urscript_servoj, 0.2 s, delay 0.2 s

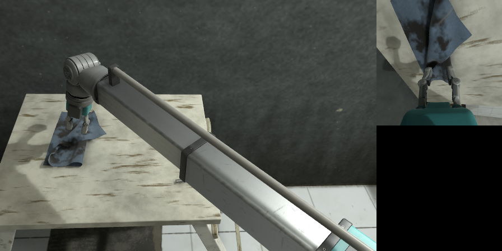R joints -41 257 257 8 -83 53, 805 684 785, 1 18 -98, -21 -96 -18, 28. Torso joints 477. Camera 5 486 1524, 73 -10 -67, -7 -100 6
servoj([-0.7106, 0.257, 0.257, 0.1366, -1.4443, 0.9181])
rq_move(152)
set_torso([0.477])

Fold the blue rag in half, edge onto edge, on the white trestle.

servoj([-0.6648, 0.261, 0.261, 0.0329, -1.5285, 1.0361])
